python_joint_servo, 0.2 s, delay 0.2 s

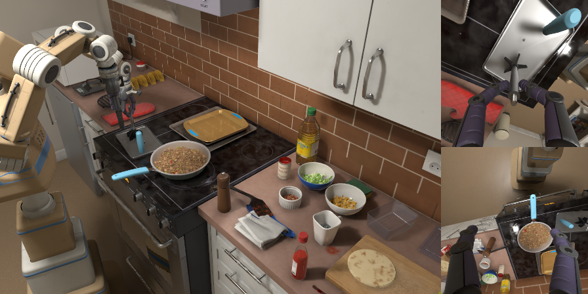R joints 153 8 -126 81 -84 64 56, 365 -185 1324, 0 0 -100, 0 100 0, 126, tips 0 -74 146, 0 74 147. L joints 120 20 -148 79 -48 35 -167, 479 314 1058, 1 0 -100, -71 -71 -1, 15, tips 0 16 146, 0 -16 146. Torso joints 611. Base. Camera 241 -1374 1946, 32 77 -56, 91 -41 -3
right.servo_j([2.665, 0.131, -2.204, 1.417, -1.469, 1.110, 0.971])
right.gripper.move(0.126)
right.move_thumb(0.000, -0.074, 0.146)
right.move_index(0.000, 0.074, 0.147)
left.servo_j([2.099, 0.347, -2.575, 1.381, -0.841, 0.612, -2.908])
left.gripper.move(0.015)
left.move_thumb(0.000, 0.016, 0.146)
left.move_index(0.000, -0.016, 0.146)
torso.move(0.611)
base.move(0.000, 0.000, 0.000)

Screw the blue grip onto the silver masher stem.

right.servo_j([2.665, 0.132, -2.203, 1.419, -1.469, 1.109, 0.972])
left.servo_j([2.099, 0.347, -2.575, 1.383, -0.840, 0.611, -2.907])
left.gripper.move(0.046)
left.move_thumb(0.000, 0.032, 0.146)
left.move_index(0.000, -0.031, 0.146)
